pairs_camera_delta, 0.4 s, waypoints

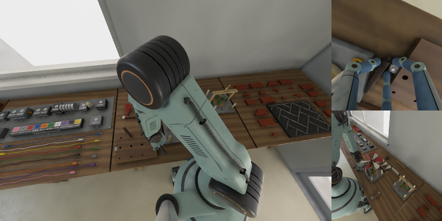R -36 213 729, 12 45 89, -99 6 10, 32, tips 0 -24 146, 21 11 146, -21 12 146. Base. Camera 754, 0 -51 -86

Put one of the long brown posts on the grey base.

position x=+0 y=+0 z=+1 rotation rx=+0.1 ry=+0.1 rz=+0.0 grip=-9 thumb thumb_x=+0 thumb_y=+5 thumb_z=+0 index index_x=-4 index_y=-1 index_z=+0 middle middle_x=+4 middle_y=-2 middle_z=+0 | base forward=+0 left=+0 turn_left=+0.0
